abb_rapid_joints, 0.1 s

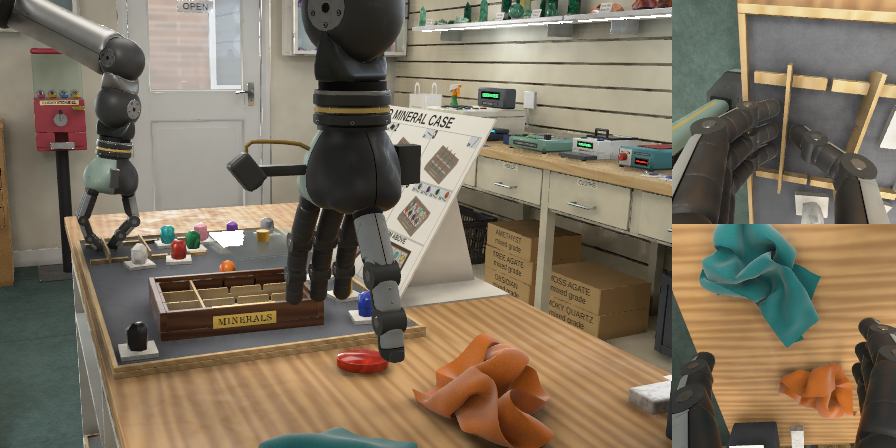R joints 130 68 -134 107 -81 11 34, 464 -443 148, 1 -1 -100, 0 100 -1, 126, tips 0 -75 145, 23 74 147, 0 74 147, -23 74 147. L joints 110 71 -130 124 -74 0 -40, 347 369 30, -14 0 -99, 99 -1 -14, 9, tips 0 14 144, 23 -13 146, 0 -13 146, -23 -12 146. Torso joints 781. Base. Camera 230 -982 345, 37 90 -21, 93 -38 1
T_ROB_R: MoveAbsJ [130.1,68.2,-133.5,106.7,-80.5,11.1,34.0], vmax, fine, tool0;
T_ROB_R: g_MoveTo 126.1;
T_ROB_R: Set_thumb [0.0,-75.3,145.1];
T_ROB_R: Set_index [23.0,73.7,146.7];
T_ROB_R: Set_middle [0.0,73.7,146.7];
T_ROB_R: Set_ring [-23.0,73.7,146.7];
T_ROB_L: MoveAbsJ [110.2,71.4,-130.3,124.4,-73.8,-0.3,-40.5], vmax, fine, tool0;
T_ROB_L: g_MoveTo 9.2;
T_ROB_L: Set_thumb [0.0,14.0,144.5];
T_ROB_L: Set_index [23.0,-13.0,146.4];
T_ROB_L: Set_middle [0.0,-12.8,146.3];
T_ROB_L: Set_ring [-23.0,-12.2,146.2];
Set_torso [781.0];
Set_base [0.0,0.0,0.0];

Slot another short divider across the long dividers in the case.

T_ROB_R: Set_index [23.0,73.6,146.8];
T_ROB_R: Set_middle [0.0,73.6,146.8];
T_ROB_R: Set_ring [-23.0,73.6,146.8];
T_ROB_L: g_MoveTo 3.2;
T_ROB_L: Set_thumb [0.0,10.0,144.5];
T_ROB_L: Set_index [23.0,-8.0,146.4];
T_ROB_L: Set_middle [0.0,-8.8,146.3];
T_ROB_L: Set_ring [-23.0,-8.2,146.2];
Set_base [0.1,-0.1,0.0];
